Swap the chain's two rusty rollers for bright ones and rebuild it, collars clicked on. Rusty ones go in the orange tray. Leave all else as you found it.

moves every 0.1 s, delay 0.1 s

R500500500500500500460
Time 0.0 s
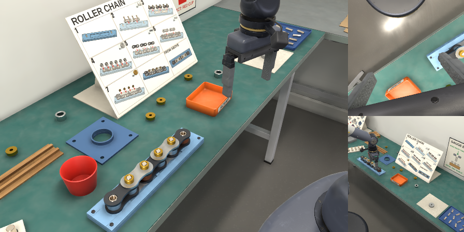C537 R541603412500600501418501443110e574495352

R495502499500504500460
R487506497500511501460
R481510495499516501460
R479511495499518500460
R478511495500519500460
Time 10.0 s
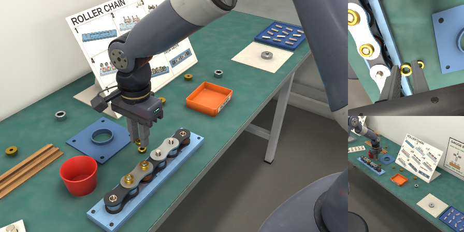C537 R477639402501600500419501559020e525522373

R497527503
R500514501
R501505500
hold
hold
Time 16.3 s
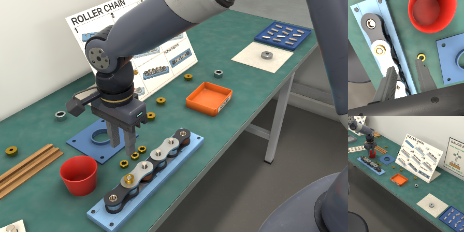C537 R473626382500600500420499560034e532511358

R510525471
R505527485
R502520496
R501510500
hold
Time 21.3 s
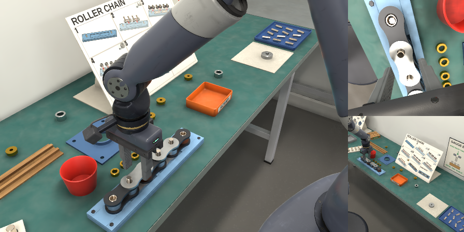C537 R479638379500600500419500559044e528514359

hold
hold
R501499499
R501499499500500500475
R500499499
hold
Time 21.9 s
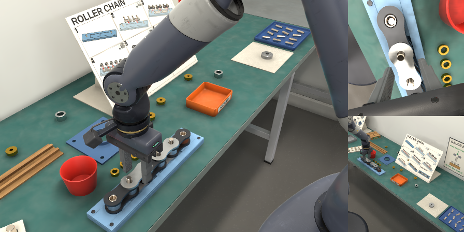C537 R479638379500600500419500559037e528514359

R501499500
hold
hold
hold
R501495500
R501491500
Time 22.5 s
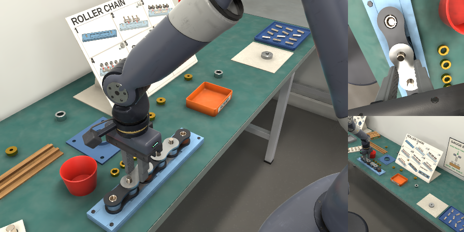C537 R479637379500600500419500559028e529513359

R501487500
R500485499
R490482493
R479482486
R468491479
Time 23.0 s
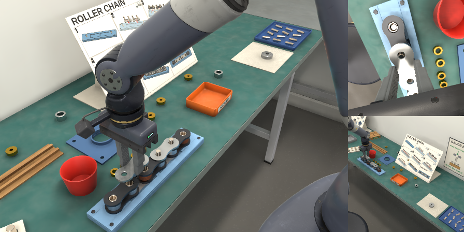C537 R474629376500600500419500559028e531511356

R461501474
R458506472
R457507472
R460513474
R464520477
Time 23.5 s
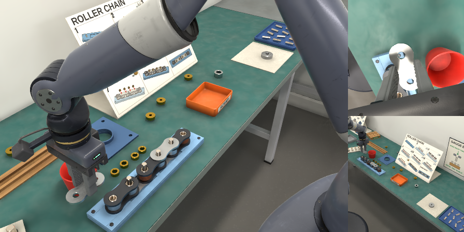C537 R450633361500600500419500559028e516522349

R476531484
R488538492
R497531498
R500519500
R501507500500500500500
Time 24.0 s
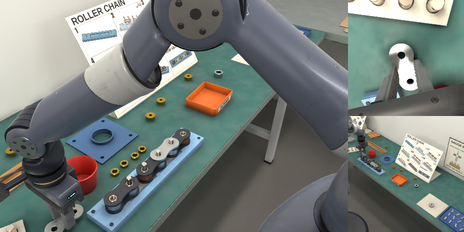C537 R443649357500600500419500559028e506534348

hold
R501500500
hold
R501501500500500500516
hold
hold
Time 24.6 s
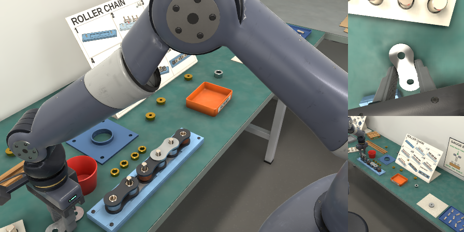C537 R443650356500600500419500559041e506535348

hold
R501499501
R501495501
R501489500
R501478500
R503468501
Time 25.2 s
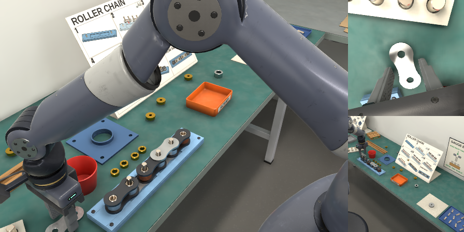C537 R443646357500600500419500559044e508532348

R512465509
R523468519
R533480528
R539491533
R542495536
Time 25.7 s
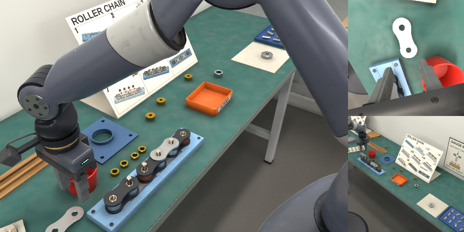C537 R454632366500600500419500559044e520519353

R542495536
R542495536
R542496536
R543496536
R542497535
